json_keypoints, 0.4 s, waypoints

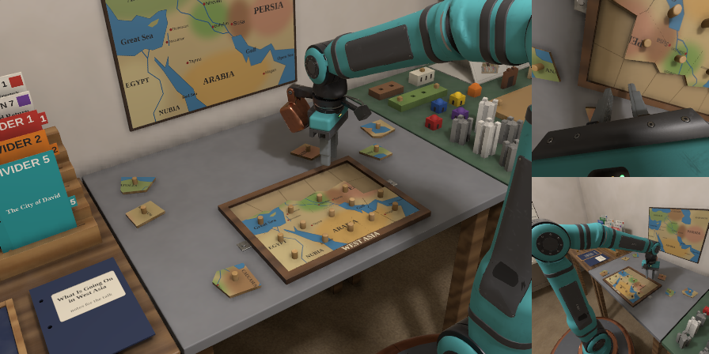R 501 198 57, -1 0 -100, -83 56 1, 28. Camera -534 419 702, 83 -6 -55, -11 -99 -6
{"arm": {"points": [501.5, 197.5, 176.9, 520.9, 184.0, 56.8, 480.8, 211.2, 57.0]}}

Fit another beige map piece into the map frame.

{"arm": {"points": [602.8, 222.2, 169.4, 622.7, 207.8, 49.4, 583.1, 235.6, 49.3]}}
